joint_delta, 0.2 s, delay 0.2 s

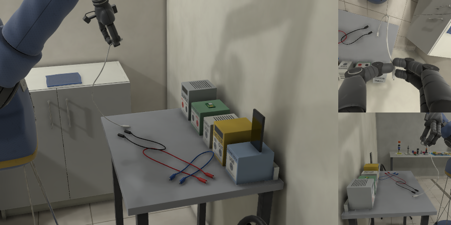R joints 141 16 -99 127 -56 21 116, 518 146 362, 28 24 -93, -11 97 21, 0, tips 0 -14 159, 15 5 161, -15 11 161. Torso joints 575. Camera 181 -1455 778, 31 86 -41, 94 -34 0

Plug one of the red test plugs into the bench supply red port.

R451463437425502472476500t500513493i500490494m500488493
